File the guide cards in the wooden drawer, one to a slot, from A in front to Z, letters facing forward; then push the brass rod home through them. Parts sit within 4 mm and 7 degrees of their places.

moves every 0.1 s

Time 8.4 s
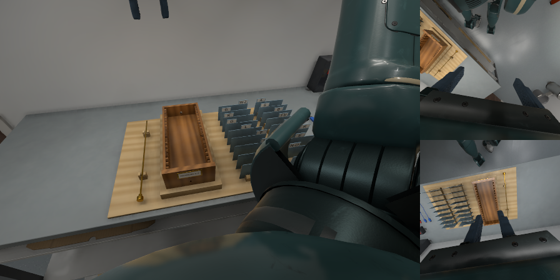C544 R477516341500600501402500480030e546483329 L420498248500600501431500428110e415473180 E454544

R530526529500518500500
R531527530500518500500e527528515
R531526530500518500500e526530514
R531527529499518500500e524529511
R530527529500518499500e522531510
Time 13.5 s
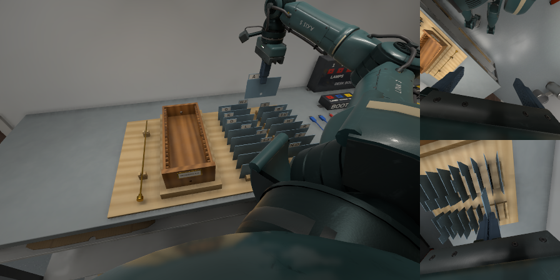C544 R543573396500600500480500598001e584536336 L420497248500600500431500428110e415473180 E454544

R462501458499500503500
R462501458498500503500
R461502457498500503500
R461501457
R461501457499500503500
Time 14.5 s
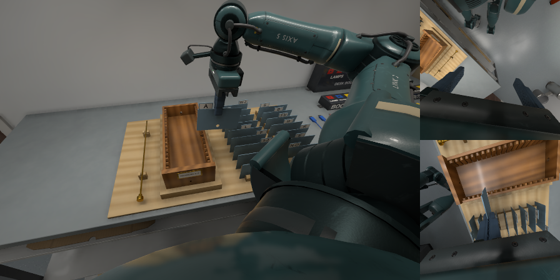C544 R503574352492600499481499598001e580533339 L420498249500600500431500428110e415473180 E454544

R462501457498499502500
R463503458e470476514
R465506460
R474512470
R484517482
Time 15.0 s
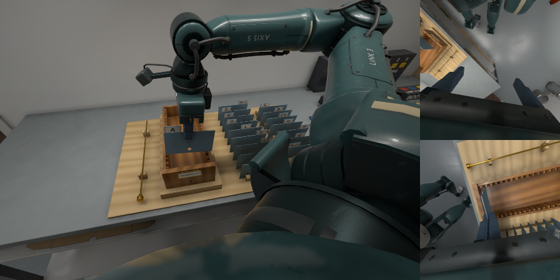C544 R485576331491600499480499598001e564522346 L420498248500600501431500428110e416473180 E454544

R493513492
hold
hold
hold
R500504501
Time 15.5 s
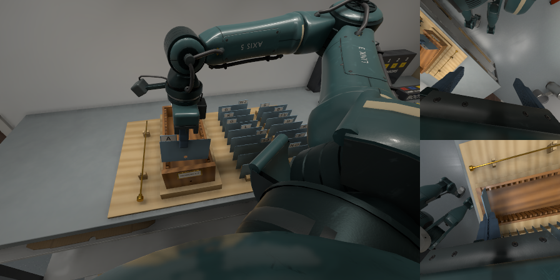C544 R483580329490600498480500598001e562522347 L420498248500600501431500428110e416473180 E454544

R501508501500500499500
R502509501
R502509501500500499500
R503511501
R503513501
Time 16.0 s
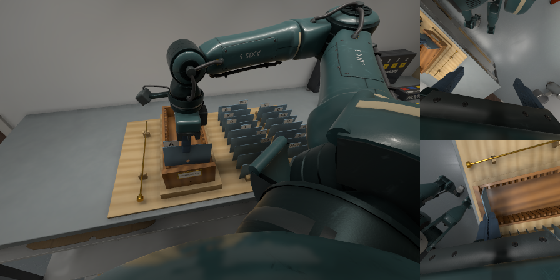C544 R484585330492600498480500598001e562524347 L420498248500600501431500428110e415473180 E454544

R502514500
R500515500
R498520499501500496500
R496523499501500493500
R497521499501500493500
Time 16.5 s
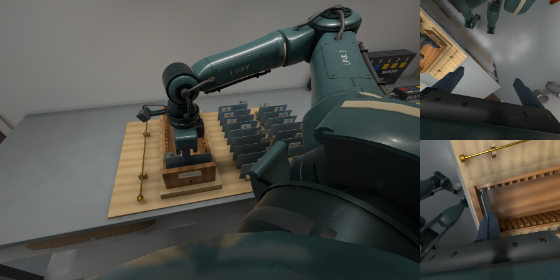C544 R484595329498600499481500598001e557525349 L420498248500600501431500428110e416473180 E454544

R498516500501500495500e482497504
R499509500
hold
hold
hold
R500500500500500500510
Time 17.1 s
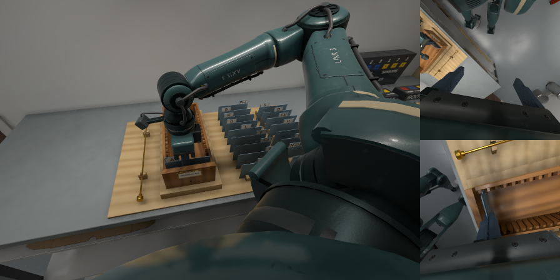C544 R483598330502600500481500598001e552524350 L420498248500600501431500428110e415473180 E454544

R500500500500500500507
hold
hold
R500490500
R500473500
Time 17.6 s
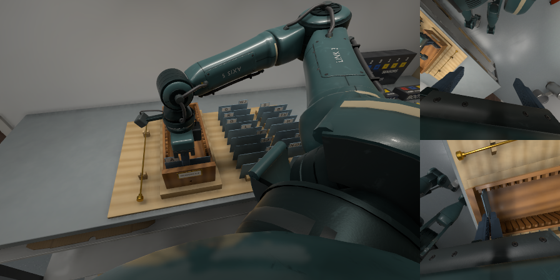C544 R483595329502600500481500598006e553524350 L420498248500600501431500428110e416473180 E454544

R508466507
R523472519
R534482529500500500516
R540492533
R542498534
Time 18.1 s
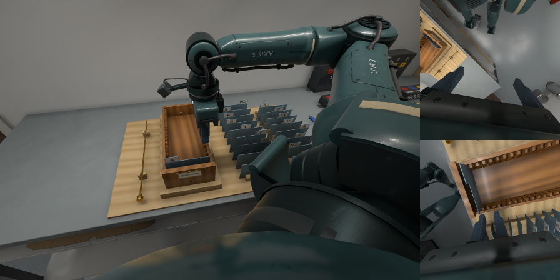C544 R498584342501600499480501598022e571528344 L420498248500600501431500428110e415473180 E454544

R543500535
R542501536
R542501536501501500500
R543501536
R543500535
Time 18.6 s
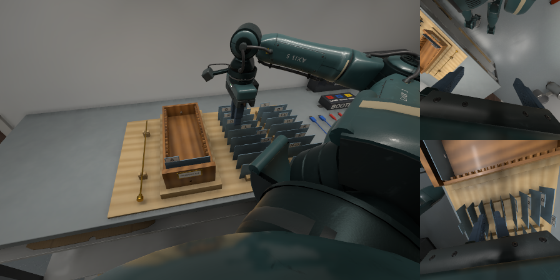C544 R521584361500600499481501598022e588540332 L420498248500600501431500428110e415473180 E454544

R543500536e514517484
R542500536e510515488
R541500535e507510491
R542500535501500499500e504507494
R543501536e503504496
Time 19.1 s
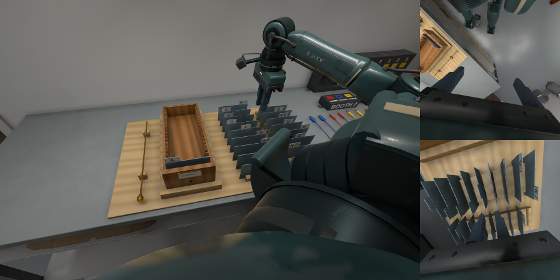C544 R544585380500600499481501598022e594548326 L420498248500600501431500428110e415473180 E454544

R543502536
R541506535
R539512534
R532518528
R520523518
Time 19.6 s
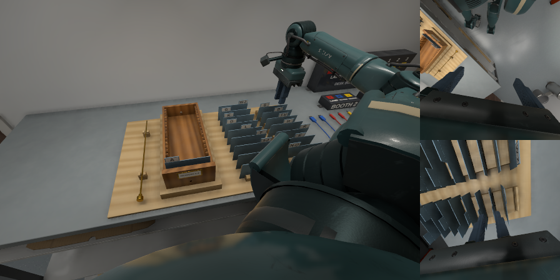C544 R564591396500600499481501598022e593545327 L420498248500600501431500428110e415473180 E454544

R508519509
R503509503
hold
hold
hold
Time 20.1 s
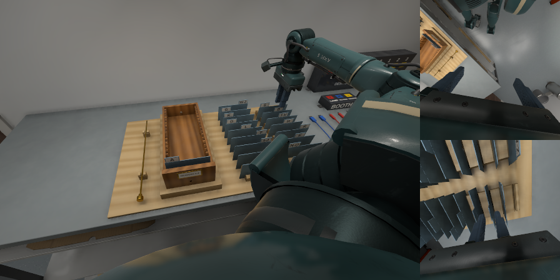C544 R566595397500600500481500598022e593545327 L420498248500600501431500428110e415473180 E454544

R499511502
R498523503
R499528502
R500525501500500500478
R500516501
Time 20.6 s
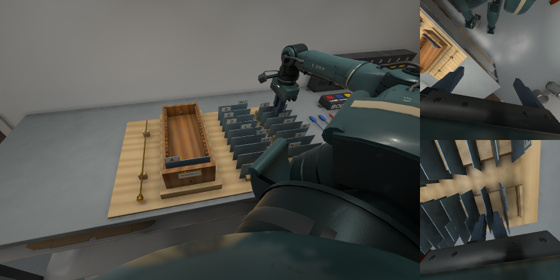C544 R565606398501600499481501598012e592544328 L420498248500600501431500428110e415473180 E454544

R499506500
R499501500
hold
hold
R501497500
R501482500
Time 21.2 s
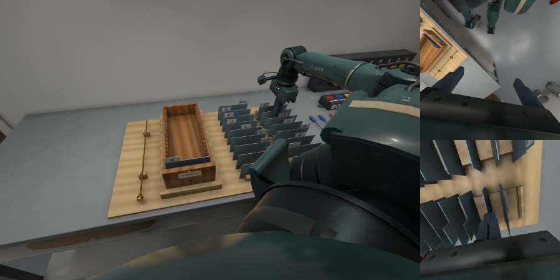C544 R565606398500600500481500598001e592544328 L420498248500600501431500428110e416473180 E454544

R500464500
R499452500
R498448499e496499504
R491452493e497500503
R481459485e498499502
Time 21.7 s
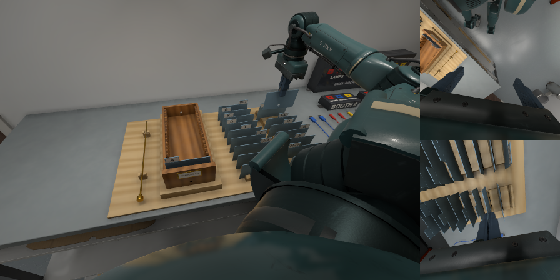C544 R563583397500600500481500598001e592544329 L420498248500600500431500428110e415473180 E454544

R470475476499500500500e500501500
R460488469499500501500
R457497466499500502500
R456500466
R456501466499500502500
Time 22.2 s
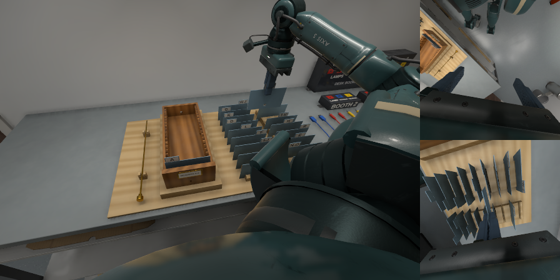C544 R543575381499600500481500598001e592544328 L420497248500600500431500428110e416473180 E454544

R455501465499500503500
R455501465499500503500
R455501465499500503500
R454501465499500503500
R455501465498500503500
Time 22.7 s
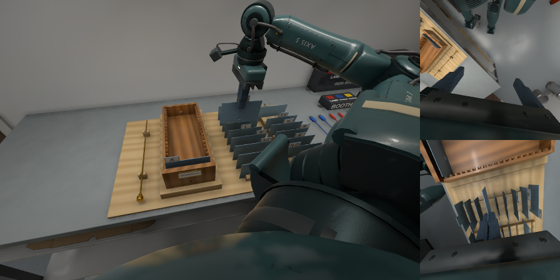C544 R520575362495600500481499598001e588540332 L420497248499600500431500428110e416473180 E454544

R455500465
R455500465499500503500e478481516
R455501465499500503500e474477517
R456501465e469475518
R456505465499500502500e463477518
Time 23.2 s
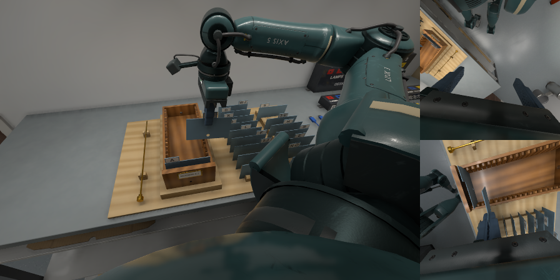C544 R496576344492600499481500598001e575529342 L420498248499600501431500428110e415473180 E454544

R459510468e462480516
R472517477e471488511
R486521489
R495515496
R498506499
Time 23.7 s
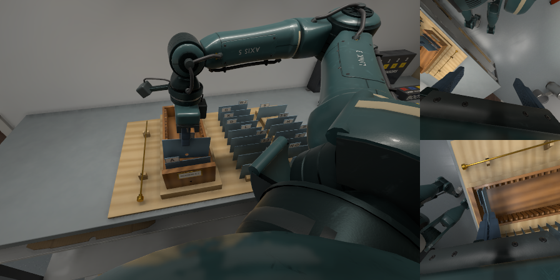C544 R484583334491600498481500598001e563524347 L420498248500600501431500428110e415473180 E454544

hold
R500500500
R501501500
R502507501
R503513502
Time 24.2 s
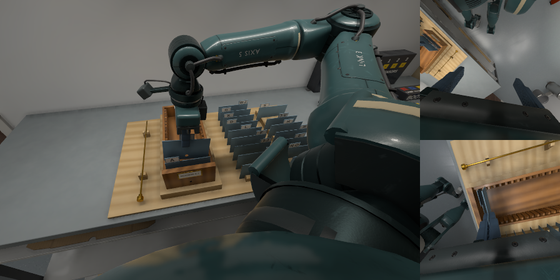C544 R484585334491600499481500598001e563525347 L420498248500600501431500428110e415473180 E454544

R502515501
R500515500500499499500
R498519499500499496500
R496522499501500493500
R497521499501500493500
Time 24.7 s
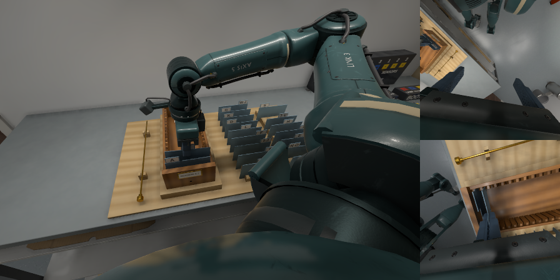C544 R483595334497600499480501598001e558526349 L420498248500600501431500428110e415473180 E454544

R498515500501500496500
R499508500501500498500e492498502
Re495496500
hold
hold
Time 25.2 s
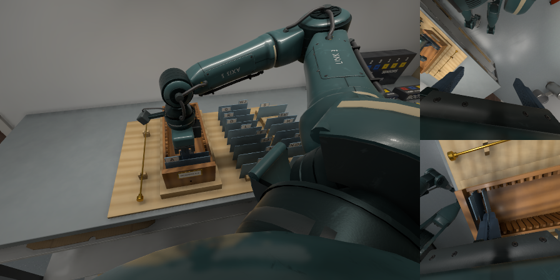C544 R483598334501600500480500598001e553525350 L420498248500600501431500428110e416473180 E454544

R500500500500500500510
R500500500500500500507
R500497500
R500481500
R504466500500500500516
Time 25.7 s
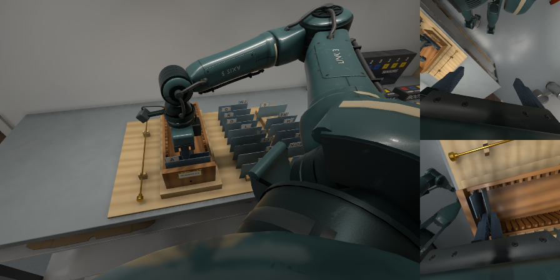C544 R483595334501600500480500598007e554524349 L420497248500600500431500428110e416473180 E454544

R521467501
R541477503
R553488504
R556496504
R556500504
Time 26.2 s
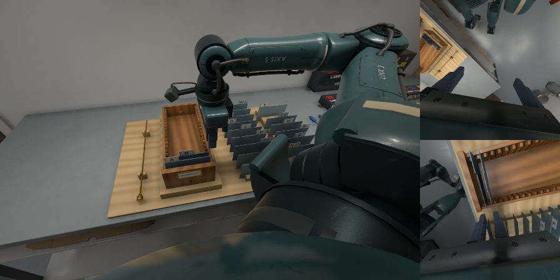C544 R504584335500600500480500598021e578532340 L420497248500600501431500428110e415473180 E454544

R557501505
R558501505501501500500
R557501504
R557501504e530530446
R557501504e527514444
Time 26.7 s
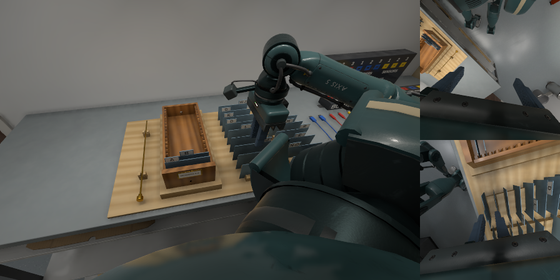C544 R534584337499600500481500598023e601554313 L420497248500600501431500428110e415473180 E454544

R558501504500500498500e525500443
R558503504e521489444
R556509505e517480446
R552515504e512473451
R537521503501500499500e506476466
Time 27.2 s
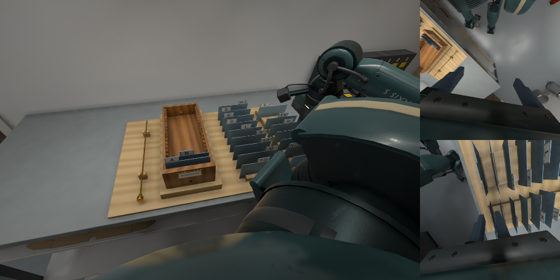C544 R563589339499600499481501598023e612548283 L420498248500600501431500428110e415473180 E454544

R520523502
R508516501
hold
hold
hold
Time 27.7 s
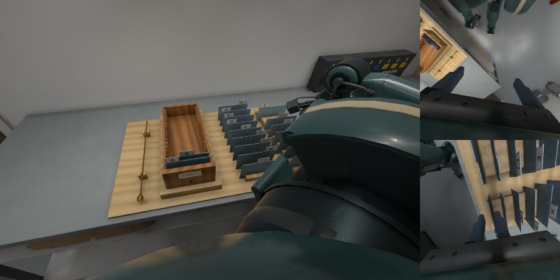C544 R569595340500600500481500598023e612545278 L420498248500600501431500428110e415473180 E454544

R499512502
R499524504499500500500
R500527503
R500525501500500500478e500503501
R499516500e500504500
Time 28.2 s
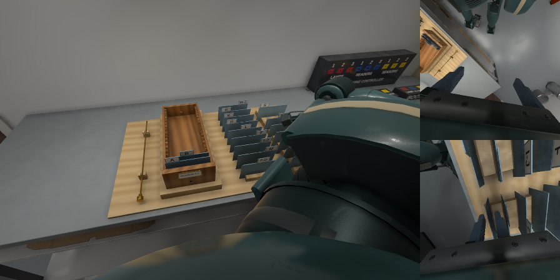C544 R568607340500600499481501598017e612546280 L420498248500600501431500428110e415473180 E454544

R499506500e499504501
R500501500
hold
hold
R500497500
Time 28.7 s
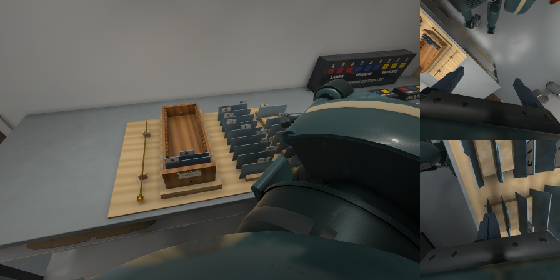C544 R568607341500600499481501598001e612547280 L420498248500600501431500428110e415473180 E454544

R500482500
R500464500e500494501
R500452499e500496502
R499447499e500487506
R495445500e500477511
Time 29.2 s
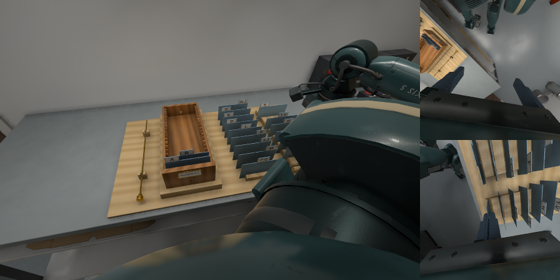C544 R568584340500600499481500598001e613542280 L420497248500600500431500428110e416473180 E454544

R488448500e499476517 Le499499499
R473459499
R458472498499500501500
R448485498
R444495498499500502500
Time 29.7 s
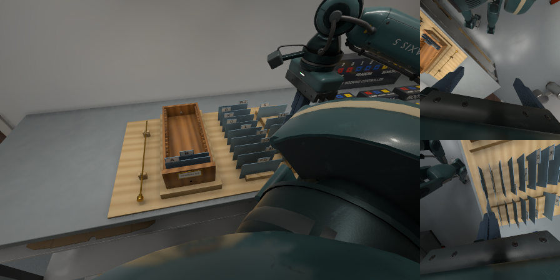C544 R549568340499600499481501598001e610534297 L420498248500600501431500428110e415473180 E454544

R443499498500500503500
R444500498500500503500
R444501497499500503500
R443501497499500503500
R443500498500500503500
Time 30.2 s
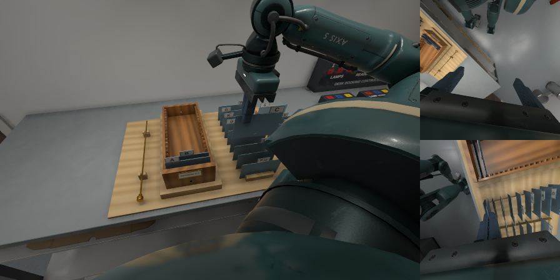C544 R518568338495600498481501598001e595535326 L420498248499600501431500428110e415473180 E454544

R444500498
R444500498499500502500
R444500497499500503500e445507535
R444500497500500503500e446503529
R445503497
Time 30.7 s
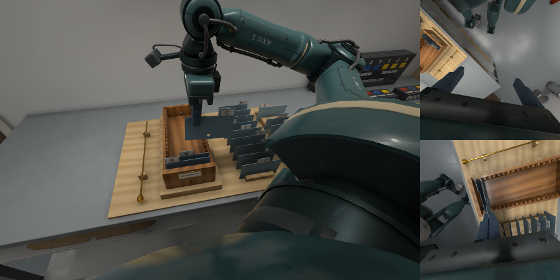C544 R488569337492600498481500598001e566539347 L420498248499600501431500428110e415473180 E454544

R453515498
R464528499500500501500
R480532500
R494528500
R501517500
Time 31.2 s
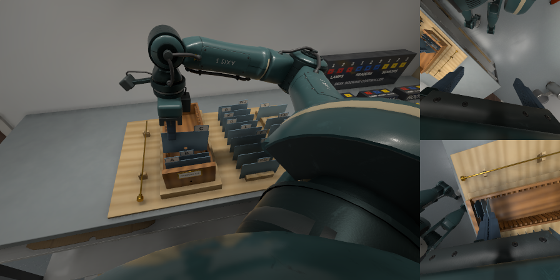C544 R475582337492600498481500598001e551544351 L420498248499600501431500428110e415473180 E454544

hold
hold
R500500500
R500501500
R502507500
R504514500500499500500
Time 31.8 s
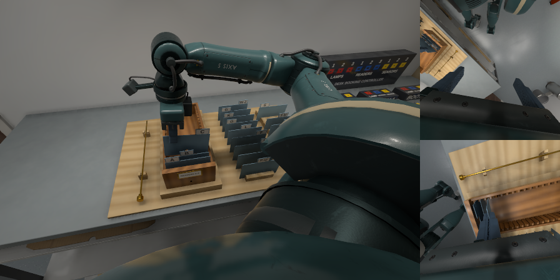C544 R475584337491600498481500598001e553545351 L420498248500600501431500428110e415473180 E454544

R503516499
R500516499
R498521500500500496500
R497525499501500493500
R497524499501500493500
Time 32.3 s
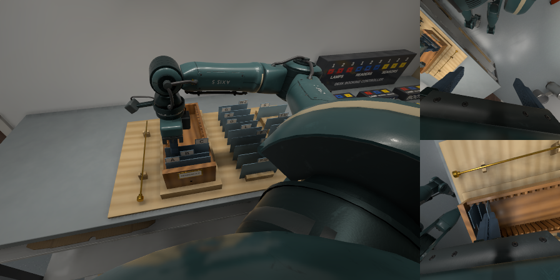C544 R475595336497600499480500598001e551549351 L420498248500600501431500428110e415473180 E454544

R498518500501500495500
R499509500
hold
hold
hold
R500500500500500500510
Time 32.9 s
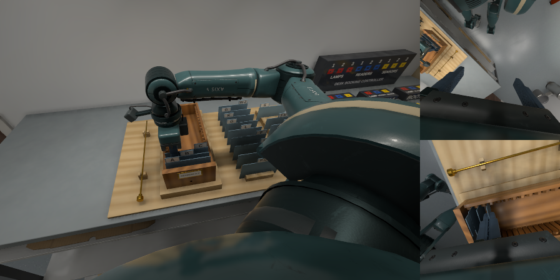C544 R474599336500600500480500598001e548551351 L420498248500600501431500428110e415473180 E454544

R500500500500500499507
hold
R500500500500500500500
hold
hold
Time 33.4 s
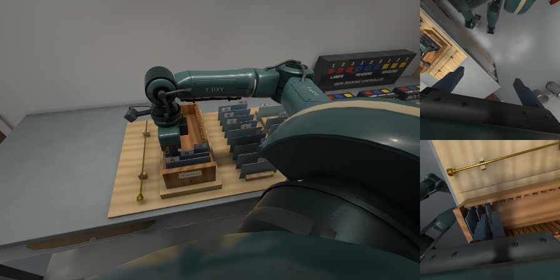C544 R474599336501600500480500598007e547551351 L420498248500600501431500428110e415473180 E454544

hold
hold
R500491500
R500474500
R507466506500500500517
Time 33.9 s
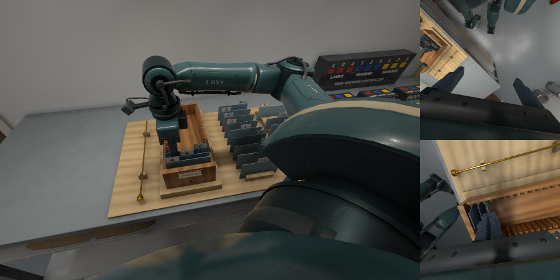C544 R474592336501600500480500598005e547549352 L420498248500600501431500428110e415473180 E454544

R521471517
R533481528
R539491533
R541498534501500500500
R541500534
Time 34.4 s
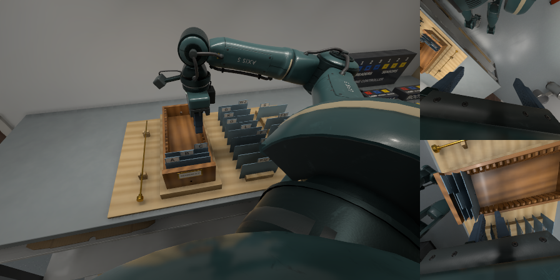C544 R493585352500600500480500598022e565543347 L420498248500600501431500428110e415473180 E454544

R541500534
R541500534
R541501534
R541502534
R540506534
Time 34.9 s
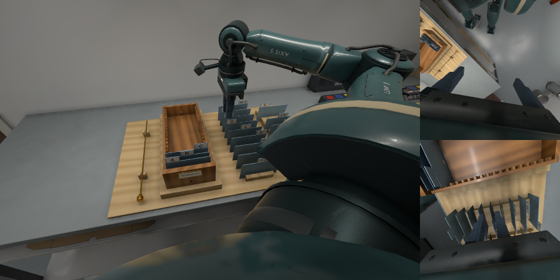C544 R516585370500600500480500598022e582539338 L420498248500600501431500428110e415473180 E454544

R539513532
R531519526
R519523516
R508519507
R502509502
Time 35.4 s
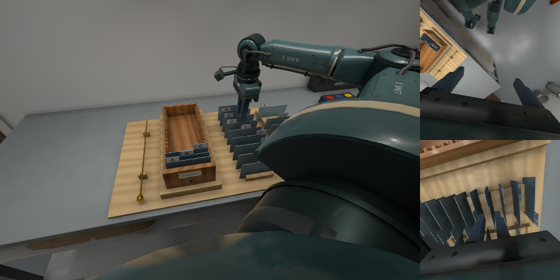C544 R527595380500600500480500598022e587538334 L420498248500600501431500428110e415473180 E454544

hold
hold
hold
R500511501
R499522503499501500500
R499527502
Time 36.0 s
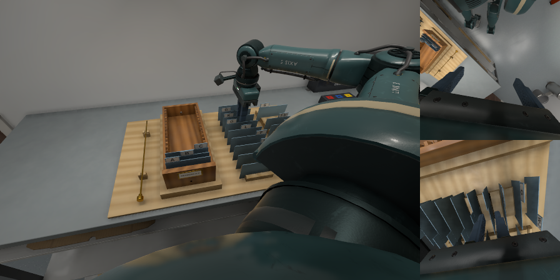C544 R527600381500600499481501598022e586538335 L420498248500600501431500428110e415473180 E454544

R500525501500500500478
R500516500
R500506500
hold
hold
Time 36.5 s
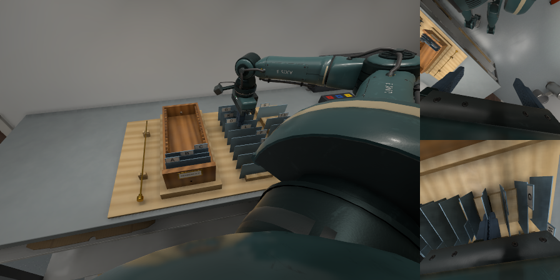C544 R527607381500600499481501598001e585539335 L420498248500600501431500428110e415473180 E454544

hold
R500498500
R500484500
R500467500
R500456500
